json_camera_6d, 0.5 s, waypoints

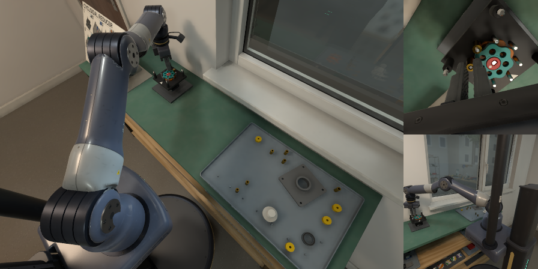R -157 -321 887, 7 51 86, 25 82 -51, 10. Base. Camera 691, -7 -51 -86
{"arm": {"position": [-0.157, -0.321, 0.887], "rotation": [0.967, -0.248, 0.066, 0.246, 0.822, -0.514], "gripper": 0.010}, "base": [0.000, 0.000, 0.000]}

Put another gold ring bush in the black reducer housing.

{"arm": {"position": [-0.157, -0.319, 0.891], "rotation": [0.966, -0.248, 0.066, 0.246, 0.822, -0.513], "gripper": 0.020}, "base": [0.000, 0.000, 0.000]}
